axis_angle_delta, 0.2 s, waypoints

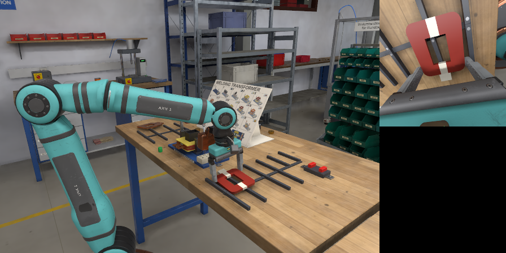R 389 -273 30, 11 -4 -99, -92 37 -12, 104. Base. Camera -354 -732 495, 72 62 -31, 64 -77 -3

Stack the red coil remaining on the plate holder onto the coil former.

position: -0.1 0.0 -0.4; rotation: 0.29 -0.06 -0.95 0.3; gripper: 9.4
base: 0.0 0.0 0.0
